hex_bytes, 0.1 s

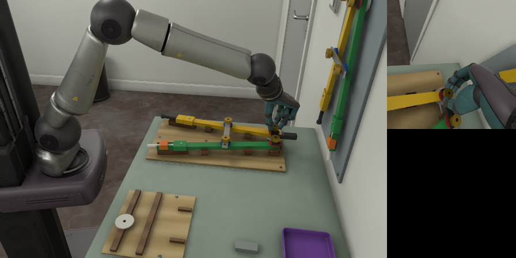R 235 526 832, -1 100 -1, 80 1 61, 15, tips 16 31 124, 24 61 125, 5 61 126, -10 42 56, -22 42 51. Base. Camera 593, 0 54 84, 100 1 0

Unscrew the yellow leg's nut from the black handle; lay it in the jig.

80180280C7FA7F658EFFE800800800800800800800800800800800800800800800800800800
